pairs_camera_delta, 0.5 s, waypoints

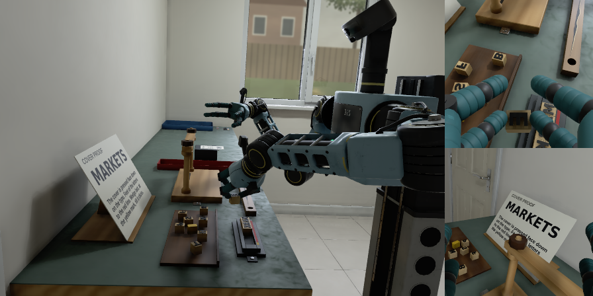R -4 -118 1213, -64 19 -74, -75 -34 57, 112, tips 19 -66 131, 19 66 131, -19 66 131, -19 -66 131. L 31 104 882, -28 45 85, 95 -1 32, 19, tips 19 18 131, 19 -17 131, -19 -18 131, -19 18 131. Base. Camera 403, 5 -98 -19

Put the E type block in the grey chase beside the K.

R: position x=+0 y=+0 z=+0 rotation rx=+0.0 ry=+0.0 rz=+0.1 | L: position x=+39 y=+61 z=-15 rotation rx=-0.7 ry=+15.5 rz=+2.3 grip=-1 thumb thumb_x=+0 thumb_y=-1 thumb_z=-1 index index_x=+0 index_y=-1 index_z=+0 middle middle_x=+0 middle_y=+5 middle_z=-2 ring ring_x=+0 ring_y=-6 ring_z=-2 | base forward=+0 left=+0 turn_left=+0.0
